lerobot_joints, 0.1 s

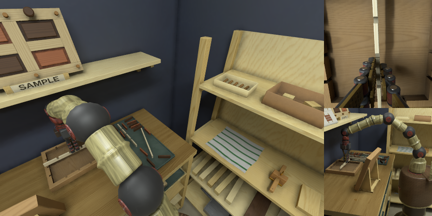R joints 12 32 17 66 2 64 -82, 729 -136 80, 1 3 -100, 94 -35 0, 7. Torso joints 123. Base. Camera 21 113 771, 38 -71 -59, -88 -48 1
{"j1.pos": 11.7, "j2.pos": 31.8, "j3.pos": 17.1, "j4.pos": 66.3, "j5.pos": 1.7, "j6.pos": 64.4, "j7.pos": -82.0, "grip.pos": 6, "t1.pos": 123.2, "forward.pos": 0.0, "left.pos": 0.0, "turn_left.pos": 0.0}

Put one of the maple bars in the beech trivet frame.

{"j1.pos": 11.8, "j2.pos": 32.0, "j3.pos": 17.3, "j4.pos": 66.3, "j5.pos": 1.8, "j6.pos": 64.1, "j7.pos": -82.1, "grip.pos": 0, "t1.pos": 123.2, "forward.pos": 0.1, "left.pos": -0.1, "turn_left.pos": 0.0}
